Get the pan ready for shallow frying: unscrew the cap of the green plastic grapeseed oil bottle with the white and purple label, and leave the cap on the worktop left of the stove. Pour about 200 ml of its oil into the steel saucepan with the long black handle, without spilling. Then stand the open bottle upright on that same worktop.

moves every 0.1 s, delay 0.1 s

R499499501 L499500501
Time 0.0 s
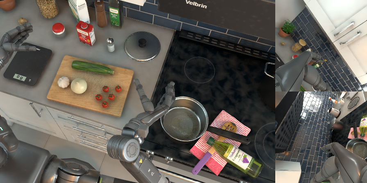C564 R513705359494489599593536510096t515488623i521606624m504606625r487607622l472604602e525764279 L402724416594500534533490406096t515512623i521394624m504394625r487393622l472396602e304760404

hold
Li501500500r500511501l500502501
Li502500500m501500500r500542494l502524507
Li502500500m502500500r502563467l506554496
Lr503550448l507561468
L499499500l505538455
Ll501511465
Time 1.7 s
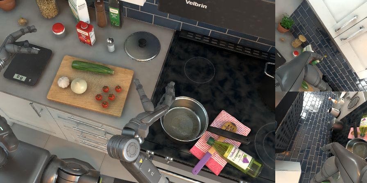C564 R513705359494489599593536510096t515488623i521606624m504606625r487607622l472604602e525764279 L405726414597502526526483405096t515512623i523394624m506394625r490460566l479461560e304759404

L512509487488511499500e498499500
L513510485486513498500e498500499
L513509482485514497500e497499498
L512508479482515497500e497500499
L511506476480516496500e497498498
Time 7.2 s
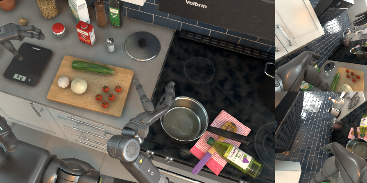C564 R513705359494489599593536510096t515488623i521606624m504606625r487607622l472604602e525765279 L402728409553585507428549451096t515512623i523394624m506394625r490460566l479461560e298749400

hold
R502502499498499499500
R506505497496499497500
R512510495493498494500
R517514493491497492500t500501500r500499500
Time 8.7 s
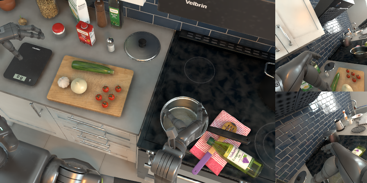C564 R539730347484543589598501518096t515490624i521604625m504604625r488604622l472601604e520786285 L402728409553585507428549451096t515512623i523394624m506394625r490460566l479461560e297749400

R525523490485496486500l499501500
R525523490484495487500i500499500m500499500r500499500
R525522491485495487500
R525522491485495487500t500501500m500499500r500499500
R525523491485496487500m500499500
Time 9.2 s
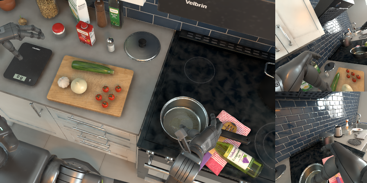C564 R553743341489568572595484529096t515491624i521602625m504603625r488603622l472601604e518789281 L402728409553585507428549451096t515512623i523394624m506394625r490460566l479461560e297749400

R525523491485496486500i500499500m500499500r500499500l500501500
R524523491485495486500m500499500
R524524491485495487500t500501500m500499500r500499500l500499500
R525524491485495487500m500499500
R525524491485495487500i500499500m500499500r500499500
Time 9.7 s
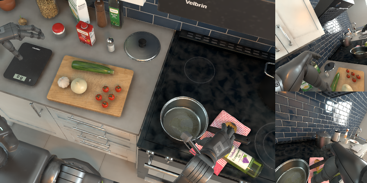C564 R567756335502586551586473542094t515492624i521601625m504602625r488602622l472601604e517791278 L402728409553585507428549451096t515512623i523394624m506394625r490460566l479461560e297749400

R525524491485495487500
R524524491485496487500m500499500r500499500
R524524491485496486500
R524524491485495486500t500501500i500499500m500499500r500499500l500500501e495503489
R524524491485495487500m500499500
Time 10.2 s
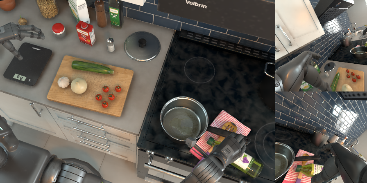C564 R581770329519594528575468557092t515493624i521600625m504600625r488601622l472600604e515793274 L402728409553585507428549451096t515512623i523394624m506394625r490460566l479461560e297749400

R524525491485495487500m500499500r500499500
R524525491485495487500m500499500
R524525491485495487500t500501500m500499500r500499500l500499501
R521522492487496488500
R518520493489497490500
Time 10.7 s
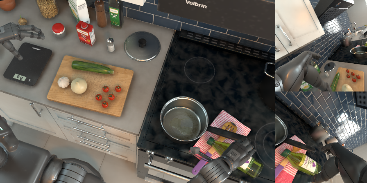C564 R594783323539592505562470572090t515494624i521599625m504599625r488600622l472600605e513794270 L402728409553585507428549451096t515512623i523394624m506394625r490460566l479461560e297749400

R513513495492498492500
R508508497495498495500
R503503499
R500501500499500499500
hold
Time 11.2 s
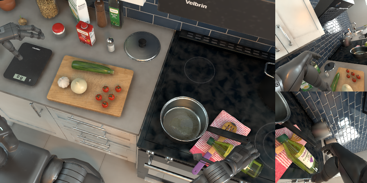C564 R601790320549587496555473579089t515495624i521599625m504599625r488599622l472598606e511795268 L402728409553585507428549451096t515512623i523394624m506394625r490460566l479461560e297749400

hold
R499498501
hold
R499497501
R498497502
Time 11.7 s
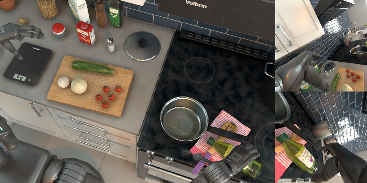C564 R601790320549587495555473579089t515495624i521599625m504599625r488599622l472598606e511795268 L402728409553585507428549451096t515512623i523394624m506394625r490460566l479461560e297749400

hold
hold
hold
R501501501
R503505502501499500500
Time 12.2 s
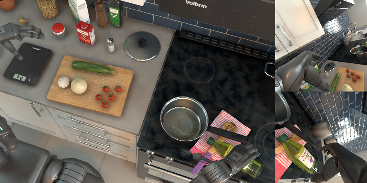C564 R601789321549587495556473579089t515495624i521599625m504599625r488599622l472598606e511795268 L402728409553585507428549451096t515512623i523394624m506394625r490460566l479461560e297749400

R506512503502498501500
R509518503
R511523504502499501500
R511526506502498501500
R509526507
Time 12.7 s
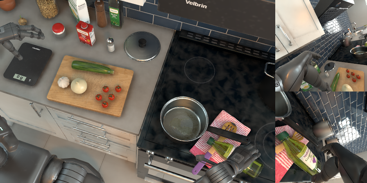C564 R604795322548587498554472579089t515495624i521599625m504599625r488599622l472598606e511797269 L402728409553585507428549451096t515512623i523394624m506394625r490460566l479461560e297749400

R506524507501499501500
R504523507
R503522506
R502520506
R501515505
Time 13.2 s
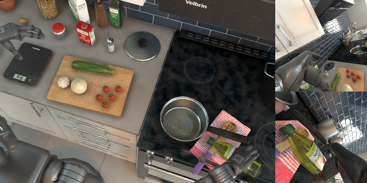C564 R608809325547588501553471579089t515495624i521599625m504599625r488599622l472598606e510799272 L402728409553585507428549451096t515512623i523394624m506394625r490460566l479461560e297749400

R500510504
R500506502
R500503501
hold
hold
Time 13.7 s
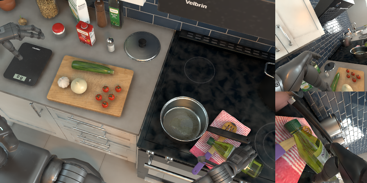C564 R609815327547588501553471579089t515495624i521599625m504599625r488599622l472598606e509801273 L402728409553585507428549451096t515512623i523394624m506394625r490460566l479461560e297749400

Rt500505500i500496500m500497500r500497500l500497501
Rt500511500i500491500m500491500r500492500l500492503
Rt500514500i500487500m500488500r500488500l500488503
Rt500514500i500488500m500488500r500488500l500487501
Rt499508501i500487500m500488500r500488500
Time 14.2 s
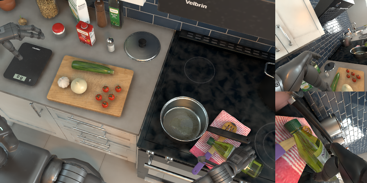C564 R609816327547588501553471579070t515505624i521590625m504591625r488591622l473587610e509801273 L402728409553585507428549451096t515512623i523394624m506394625r490460566l479461560e297749400

Rt499502500i500496500m500496500r499500500l500505499
Rt500517499i500496500m500500499r500499500l500504499
Rt501533495i500491499m500498499r500498500l500502499
Rt502541492i500484498m500493499r501496500l500502499
Ri500482498m500491499l500504499
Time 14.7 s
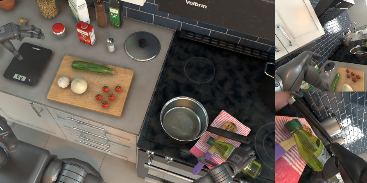C564 R609816327547588501553471579062t516507624i521583625m504586625r487587622l473585610e509801273 L402728409553585507428549451096t515512623i523394624m506394625r490460566l479461560e297749400

Rt501539492i499480498m500488499l500501500
hold
Rl500499500
hold
R499496500
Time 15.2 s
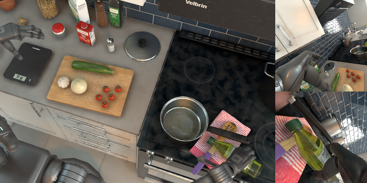C564 R609816327547588501553471579060t516509624i521583625m504586625r488587622l473586610e509801273 L402728409553585507428549451096t515512623i523394624m506394625r490460566l479461560e297749400

R498492499
R497484497
R496476495
R493467494
R489460495501500500500r500495500l500498500
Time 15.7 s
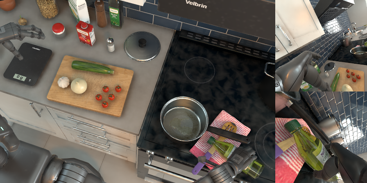C564 R609811326547588501553471579058t516510625i521583625m504585625r488587622l472587609e510800272 L402728409553585507427549451096t515512623i523394624m506394625r490460566l479461560e297749400

R484457500502499501500
R478458506502499503500
R471460513503498504500
R466461519503498505500
R462466523504498506500
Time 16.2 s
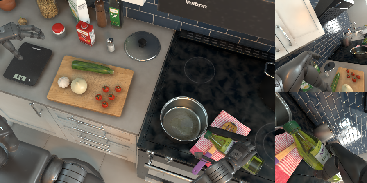C564 R600792327545589504553470579058t516510625i520583625m503585625r488586622l472587609e512796270 L402728409553585507428549451096t515512623i523394624m506394625r490460566l479461560e297749400

R459471525505497507500
R456479526506497507500 L499500500500501500500
R455485527506496508500t500538491m501490498r500495500l501497501e501500502 L501500500501503500500
R453490529506496509500 L503500501504506500500t500498501i500503501m500501500
R452491530506496509500 L505501501506509501500t500493502i500505502m500503501r500499498l500500498
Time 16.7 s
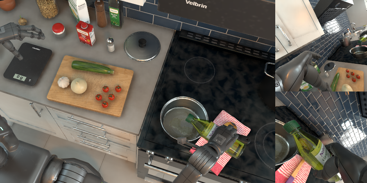C564 R579780340534593514552469579058t516510625i520583625m503585625r488586622l472587609e513795272 L402728409553585506427549453096t515512623i523394624m506394625r490460566l479461560e298750400

R452491530507496509500l500499500 L506501501508513501500t500499500i500503501m501500500r500499500l500500499
R453492529507496509500 L508501501509515501500t500499500m500503500
R452492529506496509500 L510501501510517501500t500499500i501501499m500504499r500500501l500500501
R452492529506496508500 L510502501511517501500t500497501i501498500m500499500
R452492529507496508500 L510502501511518501500t500489502i500501500m500502500r500500499l500500499
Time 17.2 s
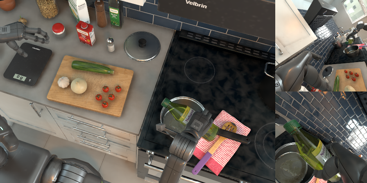C564 R555777355519595526552468579058t516510624i520583625m504585625r488586622l472587609e513796275 L407729409552585506418552478095t515509624i523401626m506398625r490459566l479461559e302753403

R452492529507496509500 L510502501511517501500t500497500i500497499m500503500r500501500l501500500
R452492529507496509500 L510501501511517501500t500498500i500502500
R452493528507496508500t499538491i501481497l501498500 L509501501511517501500i500503499m500505500l500500501
R452494528507496509500 L509501501511518501500t500498499m500505500
R452494528507496509500e505496513 L510501501511517501500i500503499r500499500
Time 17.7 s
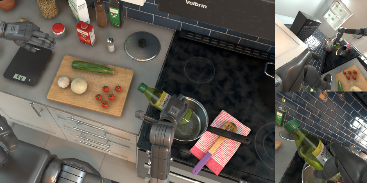C564 R530774371503593538551466579058t515510624i520583625m504585625r488586622l472587609e515795280 L412730410552585507415551514086t515503625i524402626m506401625r490460566l479461559e312756407

R453493528507496509500l500497501 L510502501510517501500t500497500i500504500m500504500
R453494528507495509500 L510501500511517502500t500494501i500505501m500505500r500500499l500500499
R453494528508495509500 L509501500511517501500t500496500i500503500m500502500r499500500l501500500
R453495529508496509500 L509501500511517501500t500497500m500501500
R452496529507496509500 L509502500511517501500t500489500i500506500m500505500r500500498l500500499
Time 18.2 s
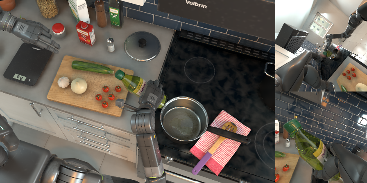C564 R506772386485586548551465579058t515510624i521582625m504585625r488586622l472586609e517794289 L418731410552585507424543549073t515497625i523409626m506408625r490460566l479461559e324756410

R453500528507496508500 L510501500511517501500t500499500i500503500m500503500r501500500l499500500
R453505527506496507500e483522535 L510501500510517502500t500493500i500504500m500504500r500500499l500500499
R454510526505497506500t502538491i499482498l500498500e479525534 L510501499510517502500t500502500i500501500r500500501l501500501
R454514526505497506500 L510501499511517501500t500499500i500501500
R454517526505497506500 L509502500511517501500t500492499i500505500m500505499r500500499l500500499
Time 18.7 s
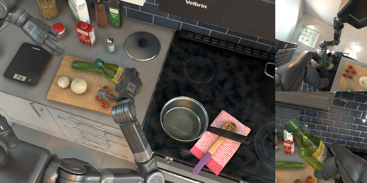C564 R482774402470578556551464578058t515510624i521582625m504585625r488586622l472586609e511802307 L424733411552585506442530576062t515490625i523413625m506413625r490460565l479461559e337753411

R457516525505498505500 L510504500511517501500t500498500i500504500m500504500r500500501l500499500
R462514521504498504500l501497501 L511508500511517501500t500493500i500505500m500505500r500500499l500500499
R471511516503498503500 L511511500510516501500t500502500i500501500m500501501r500500501l500500501e518490498
R480507510502499502500 L510513500509514501500e512490498
R489503505 L508513500508511501500e506492498
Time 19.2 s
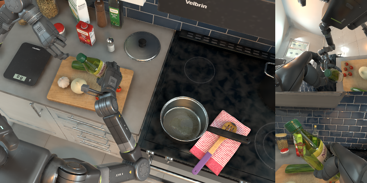C564 R462783414461571560551462577058t515510624i520583625m504585625r487586622l472586609e498814318 L430736411553585506468513594052t515485625i523419625m506418625r490460565l479461559e349748410

R494499501 L506509499506508501500m500501500e504492498
Rl501499500 L503506499503504501500e502495499
R499498499
hold
hold
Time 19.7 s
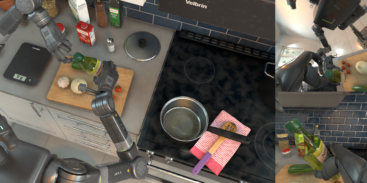C564 R459784416461570560551462577058t515510624i520583625m504585625r487586622l472586609e495815319 L433741411552585507480504598055t515488624i523418625m506418626r490460566l478461560e351745410

hold
hold
hold
R499498498 L498499498
R499498497 L498498498
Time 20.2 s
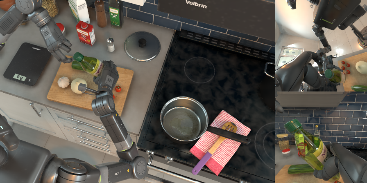C564 R459784416461570560551462577058t515510624i520583625m504585625r487586622l472586609e495815319 L433741412552585507480504598055t515488624i523418625m506418626r490460566l478461560e351745410

L498498498
R499498498
hold
hold
L499501499
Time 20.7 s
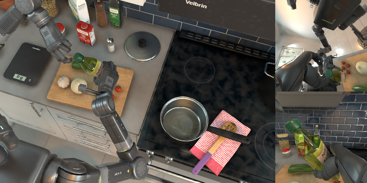C564 R459784415461570560551462577058t515510624i520583625m504585625r487586622l472586609e495815318 L433741411552585507480504598055t515488624i523418625m506418626r490460566l478461560e351745410

Rr500495499l500497501 L501503500499500499500
L503507501t500499500i500501500m500501500
L505510502498501498500t500498500i500502500m500502500e499506500
L507514502497501498500t500496500e502506501
Rl501499500 L509515503497500498500t500498500i500502500m500502500
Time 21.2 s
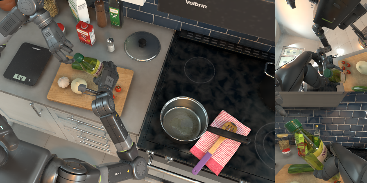C564 R459784415461570560551462577058t515510624i520583625m504585625r487586622l472586610e495815318 L435744412553584505480506598053t515487624i523419625m506419626r490460566l478461560e351747410

L508515502497500498500t500497500i500502500m500502500
L507511502497500498500t500493499i500504500m500504499r500500497l501500498
L504508501t499500500i500501500m500501500r499500500l501500500
L502505500r500500501
Ll500500501
